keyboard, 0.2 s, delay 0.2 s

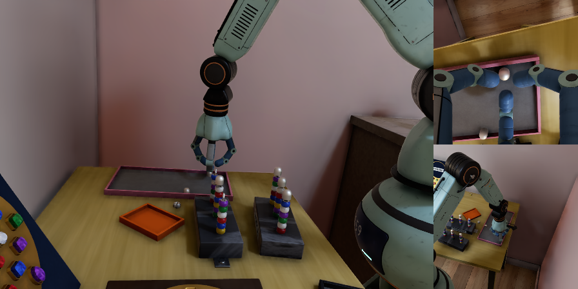R 11 299 780, 1 99 13, 82 7 -57, 19, tips 0 -17 133, 15 9 133, -15 9 133. Base. Camera 1150, 3 29 96, 100 -9 0

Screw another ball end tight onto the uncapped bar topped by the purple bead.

> a2 f10
